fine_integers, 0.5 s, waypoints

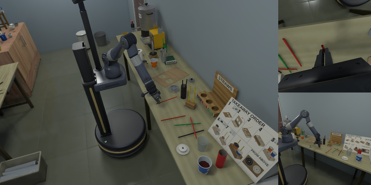R 353 -391 845, 29 0 -96, -17 98 -5, 6. Base. Camera 14 -1531 1938, 13 76 -63, 96 -25 -11
35323,-39098,84492,-2556,28321,-325,610,0,0,0

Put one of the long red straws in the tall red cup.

38059,-49801,94788,-8680,30825,-4875,767,1,-1,-2
